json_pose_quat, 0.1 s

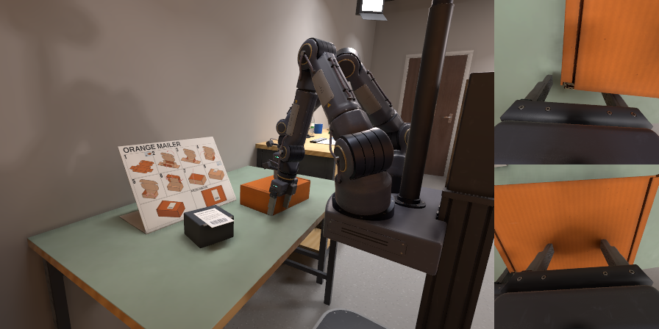R 438 -42 100, 2 0 -100, -1 -100 0, 89. L 365 98 33, 19 0 -98, -2 -100 0, 89. Base. Camera -134 883 415, 63 -75 -23, -76 -65 2
{"right": {"position": [0.438, -0.042, 0.100], "rotation": [0.000, 1.000, -0.004, 0.009], "gripper": 0.089}, "left": {"position": [0.365, 0.098, 0.033], "rotation": [0.001, -0.995, 0.010, -0.096], "gripper": 0.089}, "base": [0.000, 0.000, 0.000]}

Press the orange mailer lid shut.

{"right": {"position": [0.432, -0.043, 0.092], "rotation": [0.003, 1.000, 0.000, 0.001]}, "left": {"position": [0.371, 0.097, 0.033], "rotation": [0.000, -0.995, 0.001, -0.104]}}
